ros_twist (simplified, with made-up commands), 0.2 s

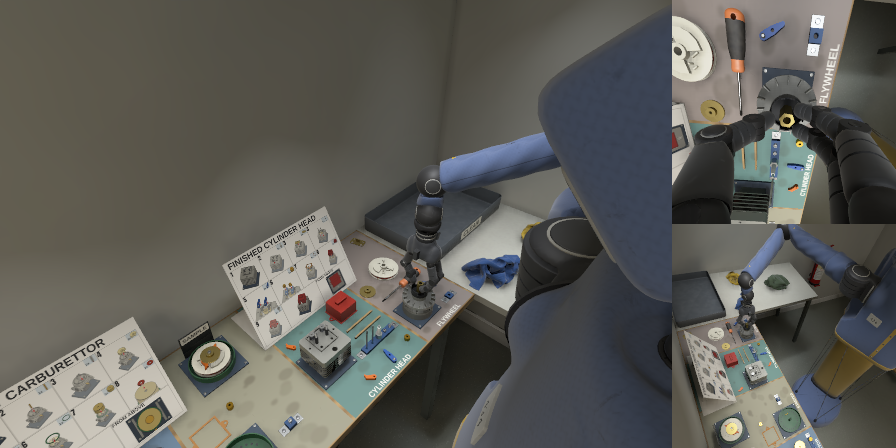R 335 -725 132, 1 0 -100, -93 37 -1, 23, tips 0 -23 177, 15 22 178, -15 22 178. Camera 208 230 1042, 32 -74 -59, -93 -37 -3

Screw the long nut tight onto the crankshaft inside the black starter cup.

twist: {linear: {x: -0.001, y: 0.008, z: -0.004}, angular: {x: -0.03, y: 0.01, z: 1.78}}
gripper: {position: 0.023}
thumb: {thumb_x: 0.000, thumb_y: 0.000, thumb_z: 0.000}
index: {index_x: 0.000, index_y: 0.000, index_z: 0.000}
middle: {middle_x: 0.000, middle_y: 0.000, middle_z: 0.000}
